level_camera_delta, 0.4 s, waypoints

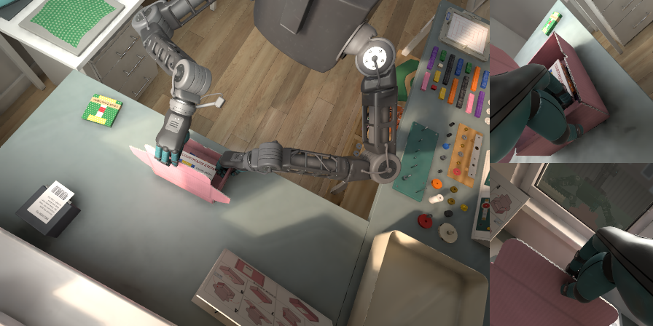R -92 751 276, -11 94 -32, -33 -33 -88, 2, tips 16 36 125, 21 53 126, 4 52 125, -12 55 122. L 70 978 329, -9 98 -20, 91 0 -41, 15, tips 15 -30 124, 21 -60 126, 4 -59 126, -12 -59 122. Base. Camera 1814, 12 93 34, 99 -13 0

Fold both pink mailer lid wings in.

R500500500500500500498t503530486i499483492m501493496r500493500 L500510500500500500485t500493500i500509500m500500499r500500500 B500500500
